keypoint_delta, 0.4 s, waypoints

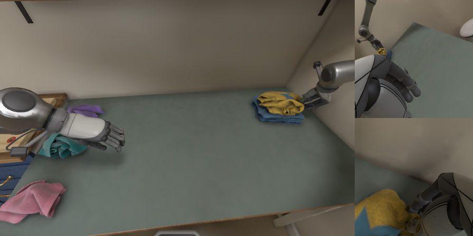R 611 485 566, -33 89 30, 94 33 5, 0, tips 19 50 132, 27 61 136, 6 61 136, -12 57 129. L -216 409 263, 15 97 17, -99 15 0, 35, tips 14 -25 134, 25 -76 136, 6 -76 136, -11 -77 132. Base. Head 0 46. Camera 1342, 0 72 69, 100 0 0

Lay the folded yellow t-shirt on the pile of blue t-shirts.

R500500500492497500508503500t497486502i497503498m500505499r500509502 L500500500495501500504499500t500499500i500500500m500501500r499500500 B500500500
